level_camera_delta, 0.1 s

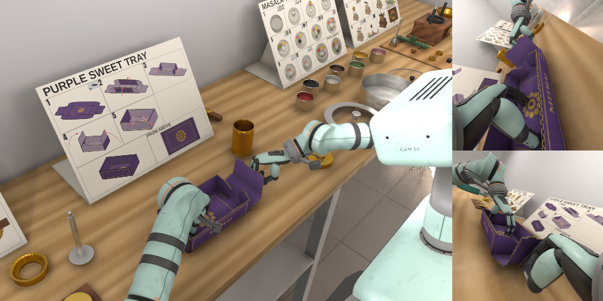R 107 756 769, -35 86 -37, -94 -31 17, 0, tips 18 37 68, 15 38 104, 5 36 62. L -30 771 656, -5 100 3, -27 2 -96, 69, tips 11 4 104, 16 -78 105, 3 -78 105. Base. Camera 784, 3 64 77, 100 -4 0

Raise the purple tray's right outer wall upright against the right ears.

R494484496513500488500t500500500i499504501m500500500 L499513500498500500501t502498501i501498500m500498501 B500500500
